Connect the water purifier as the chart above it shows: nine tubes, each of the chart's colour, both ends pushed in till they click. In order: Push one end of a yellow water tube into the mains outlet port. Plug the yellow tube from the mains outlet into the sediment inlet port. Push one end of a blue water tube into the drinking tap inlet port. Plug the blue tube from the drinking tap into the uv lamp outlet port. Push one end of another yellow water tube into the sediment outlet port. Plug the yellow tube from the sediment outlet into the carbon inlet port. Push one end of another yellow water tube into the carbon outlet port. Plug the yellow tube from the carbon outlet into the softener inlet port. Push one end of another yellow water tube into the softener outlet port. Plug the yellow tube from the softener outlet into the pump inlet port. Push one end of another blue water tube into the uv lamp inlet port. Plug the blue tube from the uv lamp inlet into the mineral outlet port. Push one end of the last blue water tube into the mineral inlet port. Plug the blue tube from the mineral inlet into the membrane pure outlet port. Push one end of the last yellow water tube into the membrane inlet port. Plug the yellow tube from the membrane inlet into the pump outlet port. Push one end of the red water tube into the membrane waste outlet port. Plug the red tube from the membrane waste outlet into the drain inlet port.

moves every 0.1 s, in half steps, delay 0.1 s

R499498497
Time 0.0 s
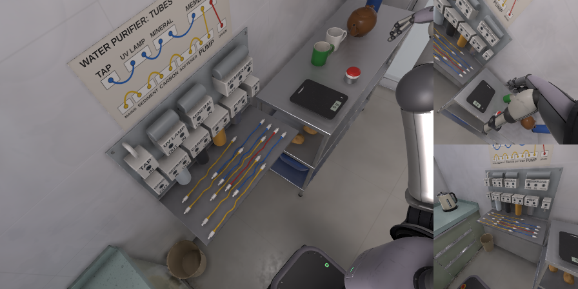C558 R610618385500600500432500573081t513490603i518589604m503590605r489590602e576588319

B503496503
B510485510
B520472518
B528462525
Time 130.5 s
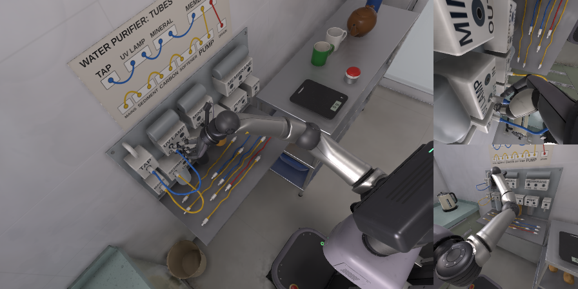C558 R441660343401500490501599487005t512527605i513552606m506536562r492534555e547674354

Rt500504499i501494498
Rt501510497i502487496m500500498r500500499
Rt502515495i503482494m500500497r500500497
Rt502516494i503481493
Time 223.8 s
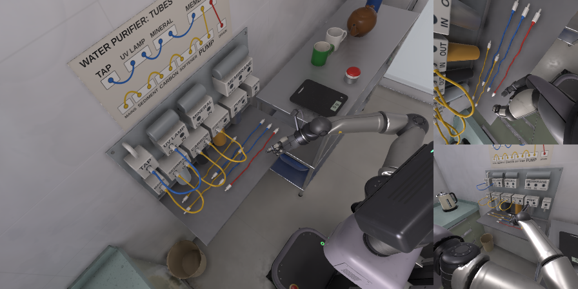C558 R516705357409507459491593536012t513522605i513557605m505536563r492534556e632686362

R440530436543472505500
R438528435543472505500e425540534
R438528435542472504500e424544531
R438528435542472504500e418548526
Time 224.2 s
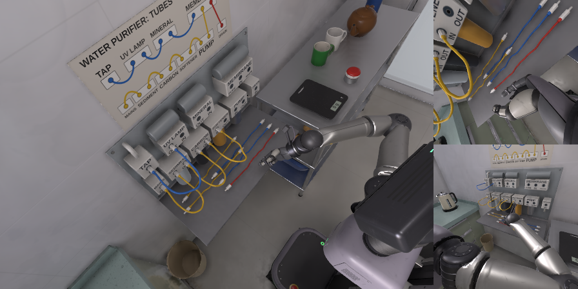C558 R507710346416516448481581555012t513522605i513557605m505536563r492534556e620692367

R438528435542472504500
R438528435543472505500
R438528435544474503500
R438528435544474503500
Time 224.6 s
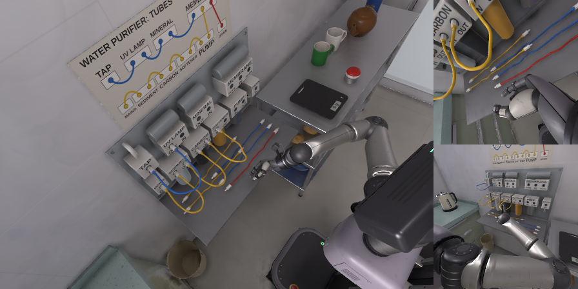C558 R498715335425527440469565569012t513522605i513557605m505536563r492534556e606699371

R438528435542472504500
R438528435542472504500
R439528433543472505500e406528491
R439528433543472505500
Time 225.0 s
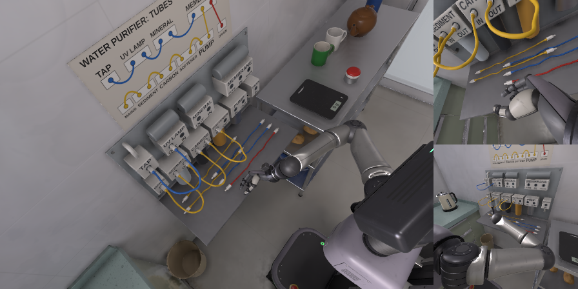C558 R488720325433540437456547576012t513522605i513557605m505536563r492534556e590703371

R440528431543472505500
R439528433542472504500
R439528433543474505500
R439528433543474505500e408504470
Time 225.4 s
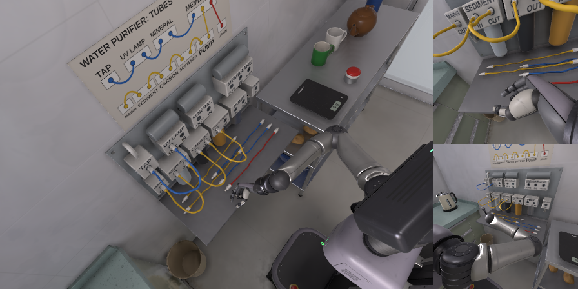C558 R478726314442553438442527577012t513522605i513557605m505536563r492534556e575705367

R431530437542474504500e408500466
R414532447542474504500e405500458
R394534469536476502500e405496452
R378534497527482503500
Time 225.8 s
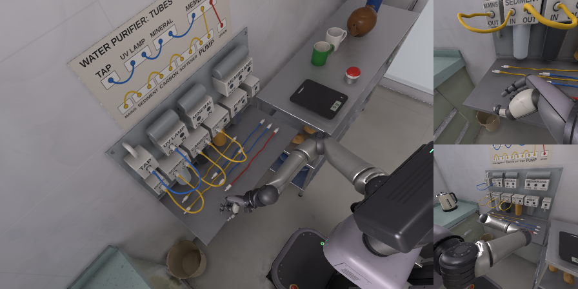C558 R467731305449566444431507572012t513522605i513557605m505536563r492534556e560705361

R373528523517490501500
R376520542
R383510551
R390504556499500502500e442484452
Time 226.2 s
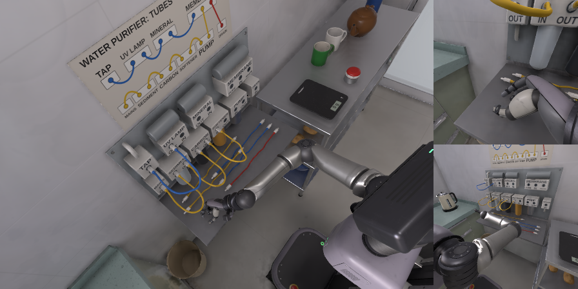C558 R447736308453571448426500567012t513522605i513557605m505536563r492534556e548702353

R413498548
R445496533
hold
hold
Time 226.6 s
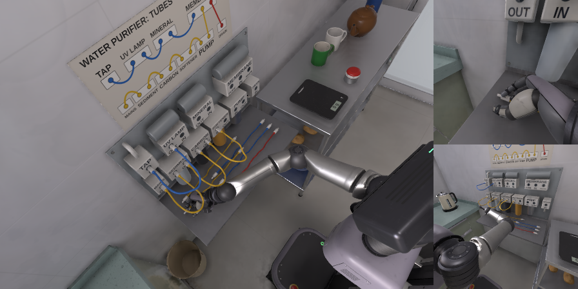C558 R433737315453571448426500567012t513522605i513557605m505536563r492534556e542700348

hold
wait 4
R502500501
hold
hold
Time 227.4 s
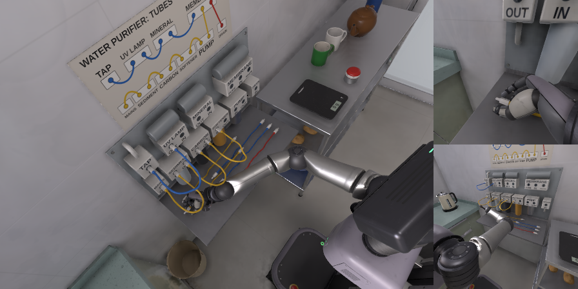C558 R433736315452571448426500567012t513522605i513557605m505536563r492534556e542700348

hold
R496506514
R491512527
R491520527
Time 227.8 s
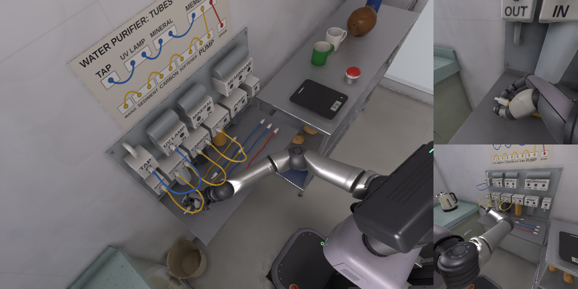C558 R432737317452571448426500567012t513522605i513557605m505536563r492534556e542700348

R494522515501500498500
R498524504
R500522500
hold
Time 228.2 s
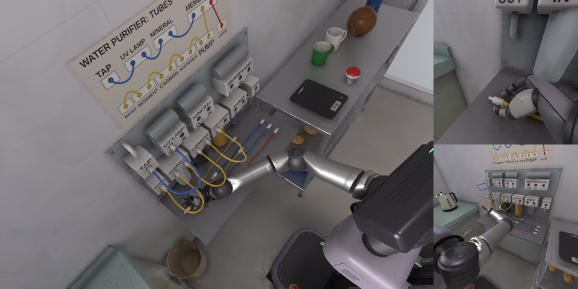C558 R431741319453571448426500567012t513522605i513557605m505536563r492534556e542701347

hold
Rt499500500
R501504498
hold
Rt498500500
Rt499505500i500496500
hold
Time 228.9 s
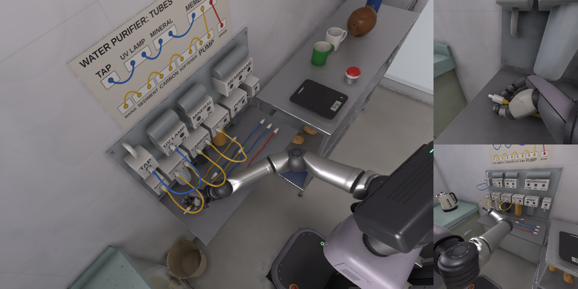C558 R432742319453571448426500567011t514523605i513557605m505536563r492534556e542701347

Rt499505500i500496500
Rt499505500i500495500
Rt499505500i500495500
Rt498506500i500494500
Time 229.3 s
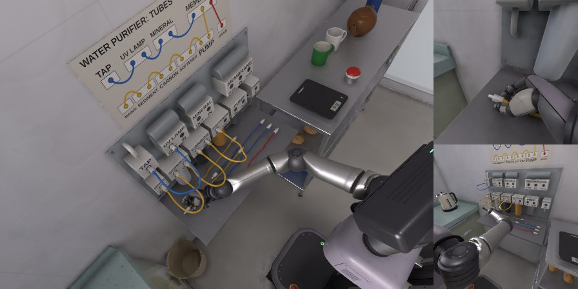C558 R431742319452571448426500567004t514528605i513553606m505536563r492534556e542701347

Rt499502499i500497499
R501504498t499507497i501492497m500500499r500500499
Rt500512495i502487495m500500497r500500497
Rt500515494i502486495
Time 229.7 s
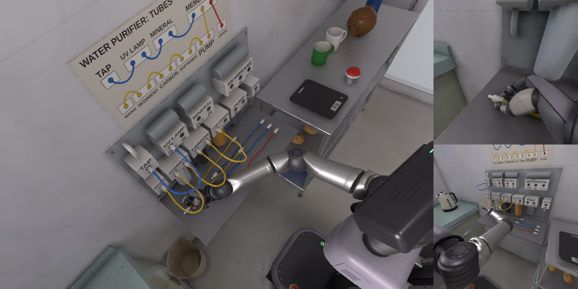C558 R432742319453571448426500567003t514529605i513551605m505537562r492534555e542701347

Rm500500497
Rm500500497r500500498
Rr500500498
hold
Rm500500497r500500498
hold
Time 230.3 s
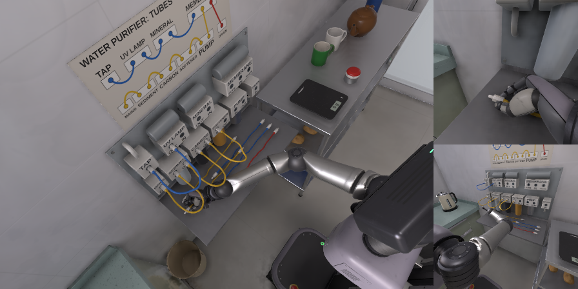C558 R432742319453571448426500567002t514530604i513551605m506537557r492534551e542701347

R500502500
R500492500m500500498r500501498
R505482498500500500500
R525476482497494501500
R548478464496486505500t501510497i502491497m500501498r500501498e533502535
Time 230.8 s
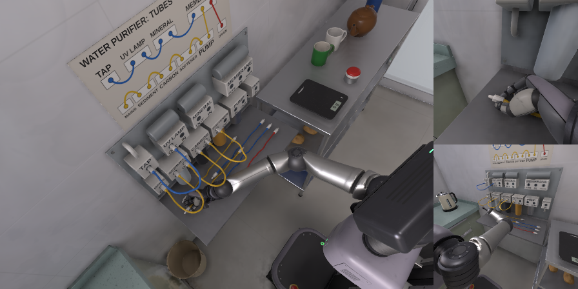C558 R432741319453571448426500567002t513530604i513551605m506537554r492535549e542701348

R565480449493482506500t501506498i501494498m500501499e546514541
R571480443490482509500t501507498i501493498r500501500
R571470443486484514500t501508498i501491498
R573462444482488516500t501510497i501490497
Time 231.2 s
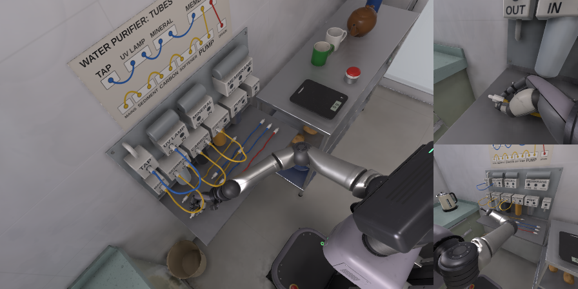C558 R442737312455567441420500560003t513529604i513552605m506538553r492536547e550703355

R571446445480492522500t501511496i502488496r500500499
R569434449476496527500t501513496i502487496e559548520
R565414453472500532500t501514495i502486495e560556512
R563400459468502534500t502514495e557560504
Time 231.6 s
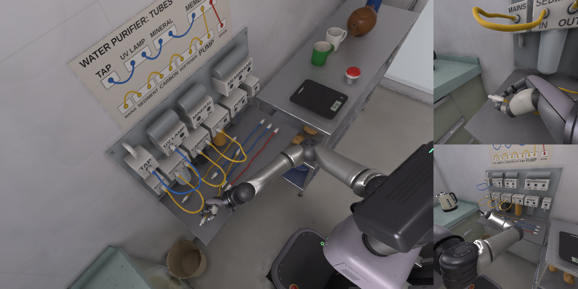C558 R453728303450554432418497557002t513530604i513551605m506538553r492536547e559710359

R556386469467504538500e548556499
R549378477468504541500e538552492
R540370487468506541500e525546487
R532366496470508540500e514538482
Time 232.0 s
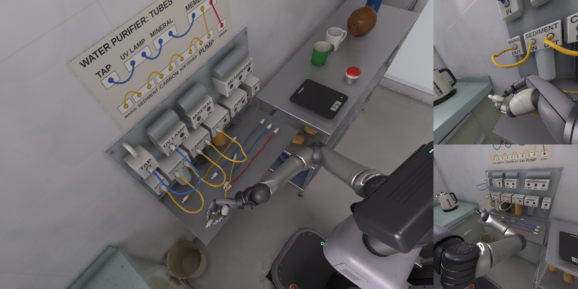C558 R462709298440529425421490560002t514530604i513551605m506538553r492536547e566718358

R527362503470512535500e501530481
R524362510471512533500e489520480
R526362515472514530500t501512496i502488496e481510483
R528364520474514526500t501513496i502487495e477500488
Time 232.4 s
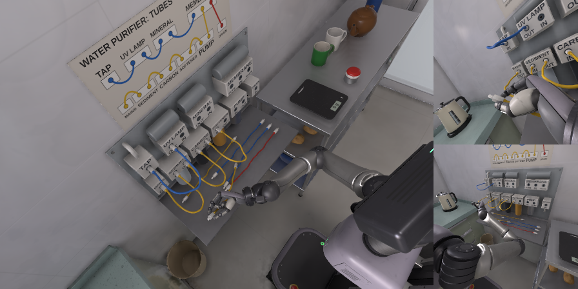C558 R466686299432504426427486567002t514530604i513551605m506538553r492536547e566722355

R529374523479512519500t501509497i501491497e476490494
R527390524483510515500t501507498i501492498e478482500
R528404527486510512500i501493498
R528410527489510511500t501506498i501494498m500500501r500500501
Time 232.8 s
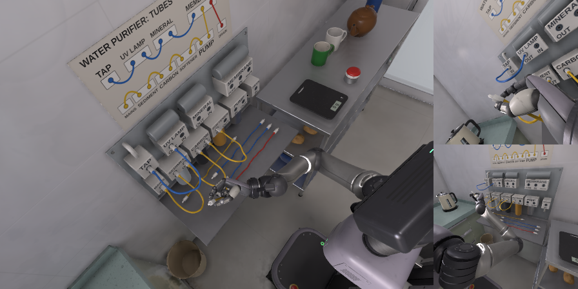C558 R470666303428488432433487573003t514529604i513552606m506538553r492536547e562719355

R531414530490510509500i501493498e496450526
R530420528491508505500e505432539
R522444520494506504500m500500501r500500501e509442534
R513468510e507464520
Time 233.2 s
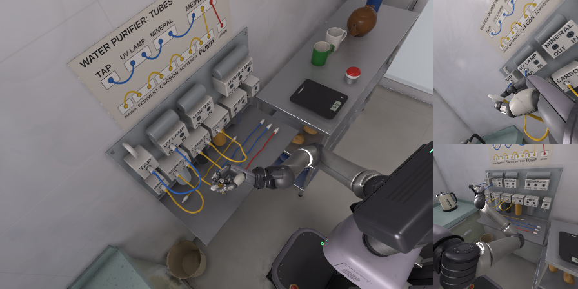C558 R475652308425481436437488577003t514529604i513552605m506538554r492536548e562710360

Re503488508
hold
hold
hold
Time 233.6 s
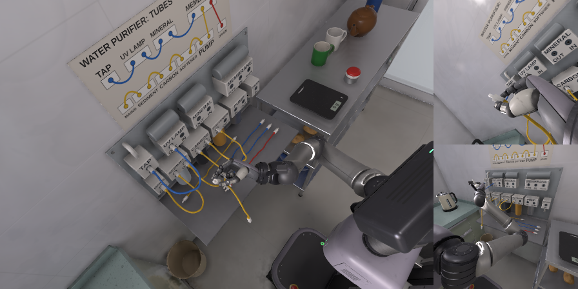C558 R476649309425480437438489578003t514529604i513552605m506538554r492536548e562708361

hold
hold
hold
R497500497
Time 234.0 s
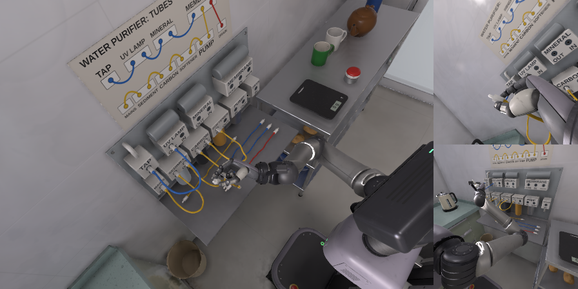C558 R476649309425480437438489578003t514529604i513552605m506538554r492536548e562709361

hold
hold
hold
R501498498
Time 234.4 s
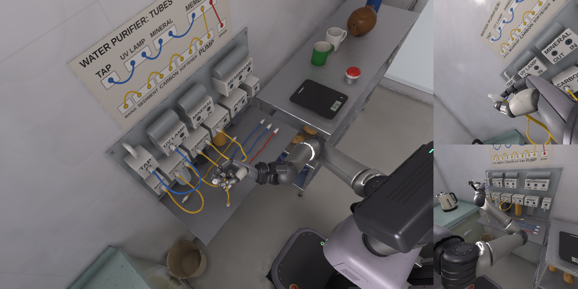C558 R476650309425480437438489578003t514529604i513552605m506538554r492536548e562709361

hold
hold
hold
hold
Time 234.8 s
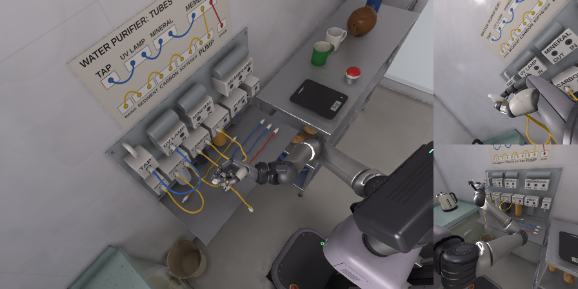C558 R476649309425480437438489578003t514529604i513552605m506538554r492536548e562708361

hold
hold
hold
hold
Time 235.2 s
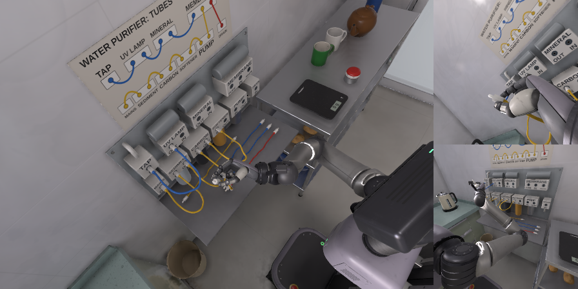C558 R476649309425480437438489578003t514529604i513552605m506538554r492536548e562708361

hold
R503500499498500499500
R515500511488502493500t500508498i501491497e516486513
R529500523473504487500t500509498m500500499r500500499e530468526
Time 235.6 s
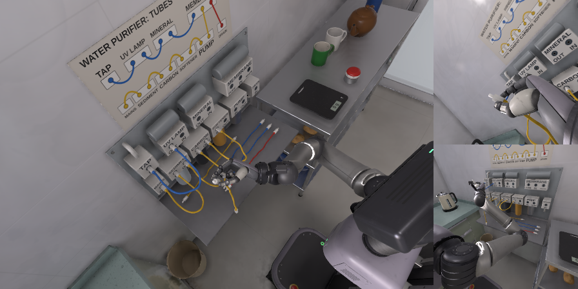C558 R476650309425480437438489578003t514529604i513552605m506538554r492536548e563708361

R541500532462506482500e545450536
R548500535456508480500t500509497e550442536
R547500537455508479500t501510497i502490497e558440537
R547500537455508477500t501512496i502488496e560432532
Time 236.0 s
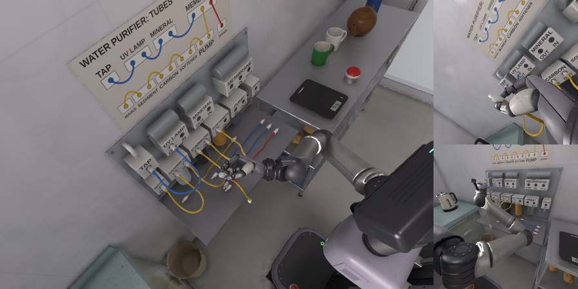C558 R482650315421475445441511580003t513529605i513551605m506538553r492536547e570700367

R547500539455508477500t501514495i502486495e569430531
R548502540457508478500t502516494i503484494e576432525
R552512548456508480500t502518493i503483493m500500499e594440520
R554526553456508480500t502519492i503481492
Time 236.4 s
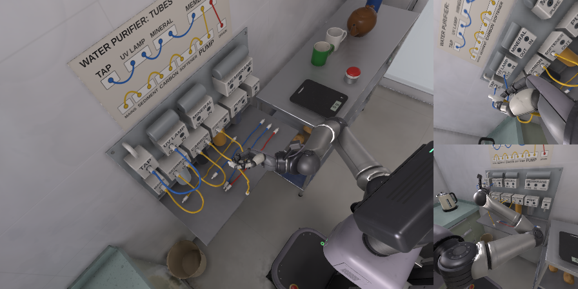C558 R490650322415473455447538576002t513530604i514551605m506538553r492536547e583689372

R554544562456506480500e630460506
R553556570459506479500t502513495i503486495r500500499e640470496
R553566574462506482500t502515495i503484494e645480485
R553572576464506483500t502517494i503483493e637490473
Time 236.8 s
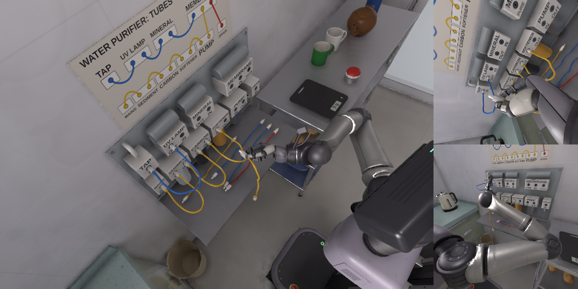C558 R498657333410473464456561566002t513530604i513551605m506538552r492536547e604685372

R551578575466506483500t502515495i502484494e629498465
R548578577468506484500t502513495i502486495e616496455
R548578577468506484500t502508497i502491497
R548578577468506484500
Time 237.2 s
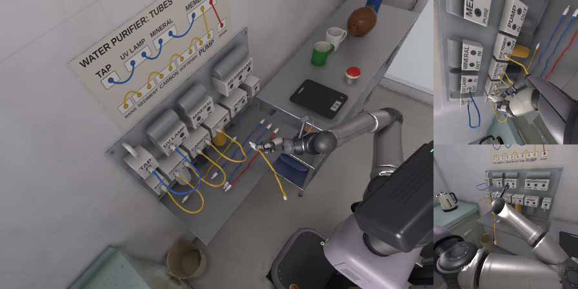C558 R507670346407475473464576554002t513530604i513551605m506538552r492536546e624684366

R546578578468504484500i501491497
R539578577466504483500
R521574578464506483500
R501568574461506479500
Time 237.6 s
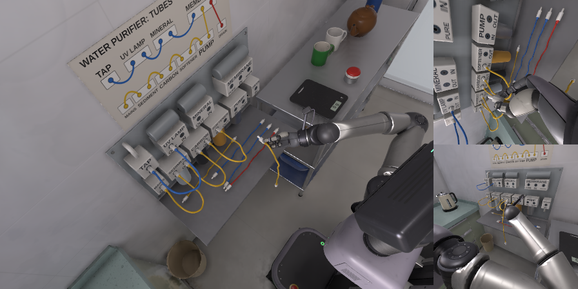C558 R514683359404479479473588539003t514529604i513551605m506538552r492536546e635683360

R472558566461506479500
R450548557461506479500
R434538548462506482500
R428532543464506483500
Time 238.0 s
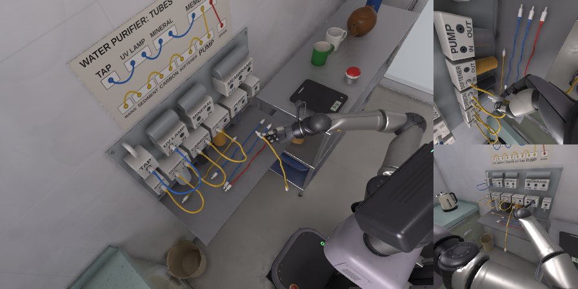C558 R510692371402486486484597519003t514529604i513551605m506538552r492536546e627686364

R427524541468506484500
R428518542469506485500
R437510537475506487500
R447504532480504490500
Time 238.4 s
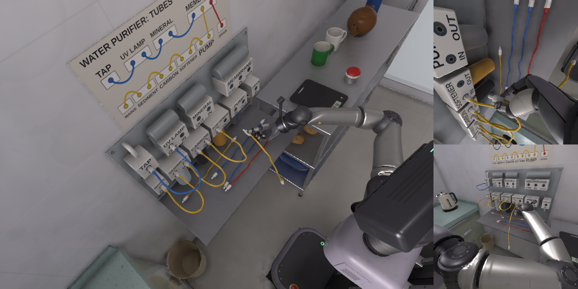C558 R498697378401493491493600501003t514529604i513551605m506538552r492536546e613689370

R457496530486504492500
R462490528490502494500t500509497e448506511
R464484528491502496500
R465482527493502497500
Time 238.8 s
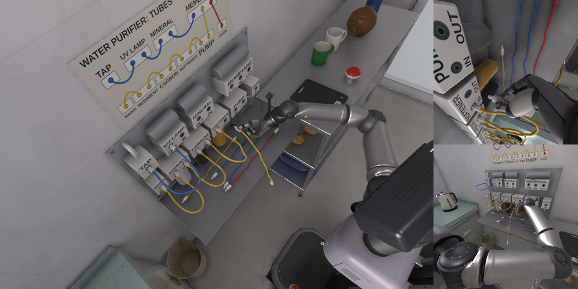C558 R490697383400497493498600492003t513529604i513551605m506538552r492536546e604689372

R474486520
hold
hold
hold
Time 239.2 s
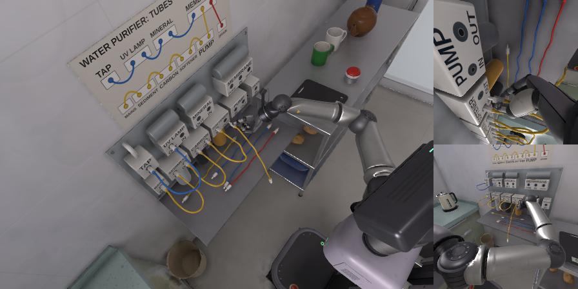C558 R487695387400498494499599490003t512529604i513551605m506538552r492536546e600689373

hold
hold
hold
hold
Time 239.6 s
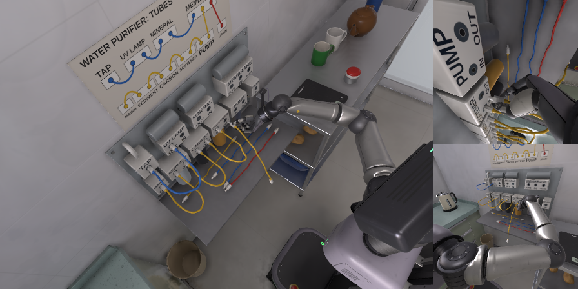C558 R486695387400498494499599490003t512529604i513551605m506538552r492536546e600689373

hold
hold
hold
hold
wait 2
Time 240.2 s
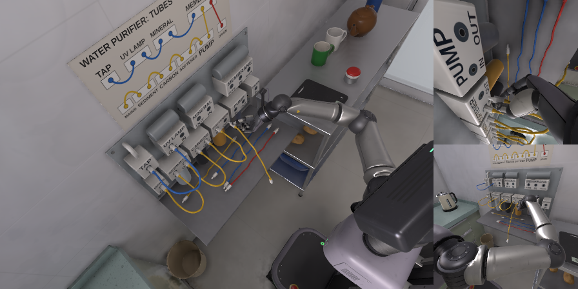C558 R487695387400498494499599490003t512529604i513551605m506538552r492536546e600689373

hold
hold
hold
hold
hold
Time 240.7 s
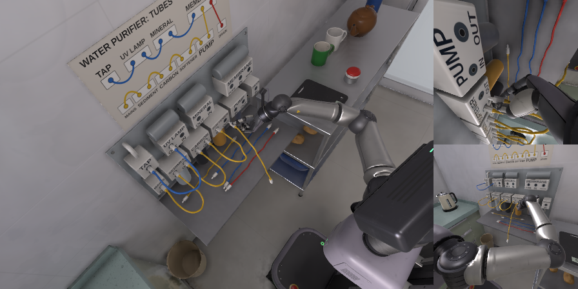C558 R487695387400498494499599490003t512529604i513551605m506538552r492536546e600689373

hold
R491500505
R483500510
R479500515
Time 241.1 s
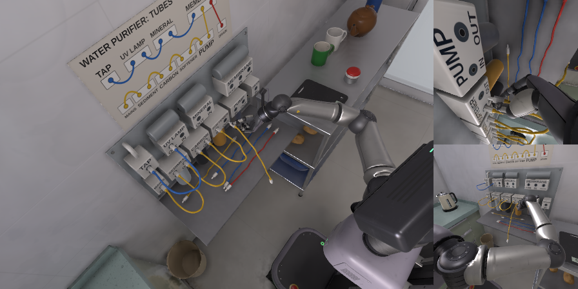C558 R486695387400498494499599490003t512529604i513551605m506538552r492536546e599689373

R479498515
R486496512
R492494510498500499500
R496492505498498499500
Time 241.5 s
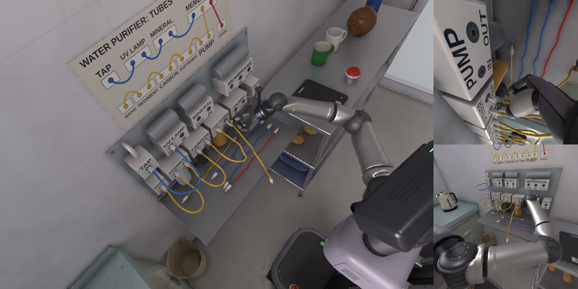C558 R483695390400498494499599490003t511529604i513551605m506538552r492536546e596689373

R497492503
Rt503511497i502489497
R497494501t502513496i502487495
Rt503514495i503485494
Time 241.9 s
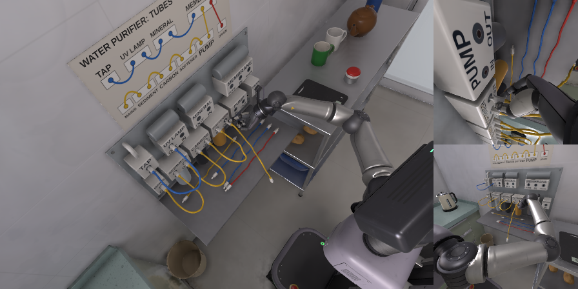C558 R483694390400499493500599489002t511530604i513552605m506538552r492536546e595689373

Rt503516494i503483493
Rt503517494i503481493
Rt503518493i503480492
hold
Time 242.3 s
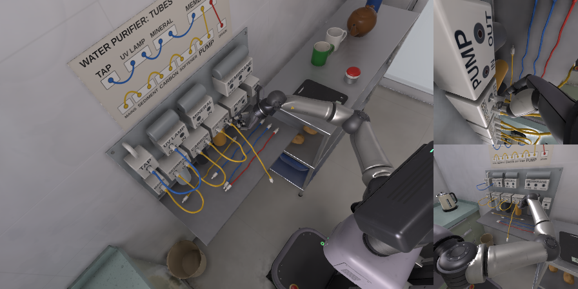C558 R483694390400499493500599489001t511531604i513552605m506538552r492536546e595689373

hold
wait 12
R497496501
R495494502
R492492503
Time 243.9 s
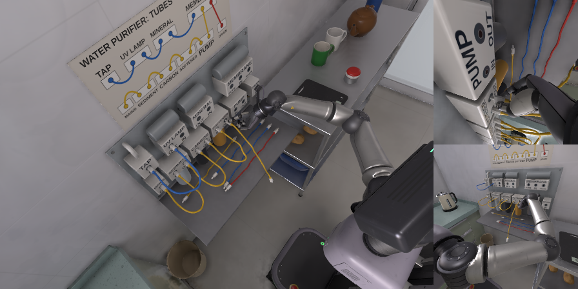C558 R483694390400499493500599489001t511532604i513552605m506538552r492536546e595689373

R491492505
R491494505
hold
hold
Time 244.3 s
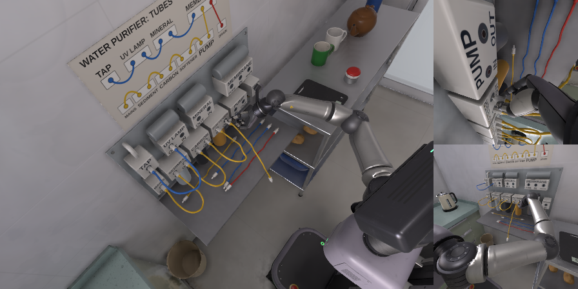C558 R482694391400499493500599489001t511532604i513553605m506538552r492536546e594689373

hold
R495496502t505526487i506471486m500500501r500500501
R494496504t506531483i507467482
R491496507i507466481
R487494510t506530483
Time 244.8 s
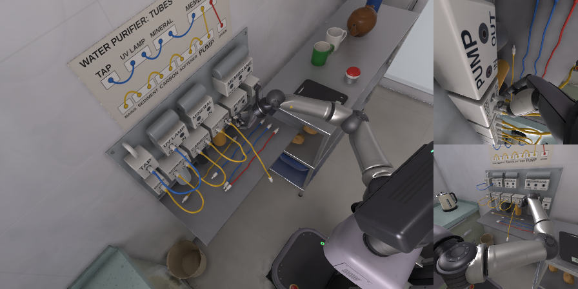C558 R482694391400499493500599488000t511533603i513553605m506538553r492536547e593689373

R486494514
R487494516t507530482m500500499r500500499
R487494516
R484494517
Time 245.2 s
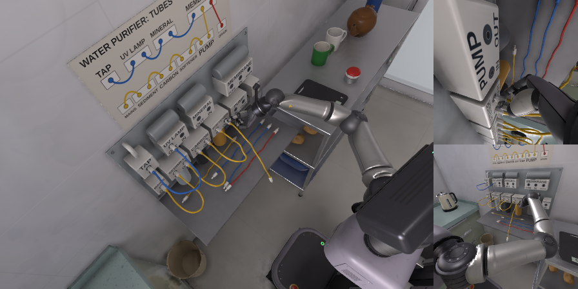C558 R481694392400499492500599488000t508534602i513554606m506538552r492536547e592689373

R485494515
R483494515
Rt510529484i508464480
R488492508
